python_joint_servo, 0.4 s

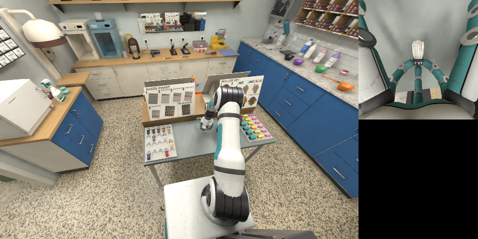R joints 18 55 88 0 37 141, 619 -180 48, 0 0 -100, -93 -36 0, 91, tips 0 -119 127, 111 -36 129, 12 13 144, -14 20 147, -16 -7 143. Torso joints 762. Base. Head -11 48. Camera 21 171 906, 65 -12 -75, -19 -98 0
arm.servo_j([0.312, 0.959, 1.536, 0.000, 0.646, 2.462])
arm.gripper.move(0.091)
arm.move_thumb(0.000, -0.119, 0.127)
arm.move_index(0.111, -0.036, 0.129)
arm.move_middle(0.012, 0.013, 0.144)
arm.move_ring(-0.014, 0.020, 0.147)
arm.move_little(-0.016, -0.007, 0.143)
torso.move(0.762)
base.move(0.000, 0.000, 0.000)
head.move(-0.188, 0.841)

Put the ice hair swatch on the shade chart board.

arm.servo_j([0.229, 0.900, 1.594, -0.005, 0.646, 2.067])
arm.gripper.move(0.077)
arm.move_index(0.112, -0.037, 0.129)
arm.move_middle(0.001, 0.005, 0.136)
arm.move_little(-0.005, 0.000, 0.135)
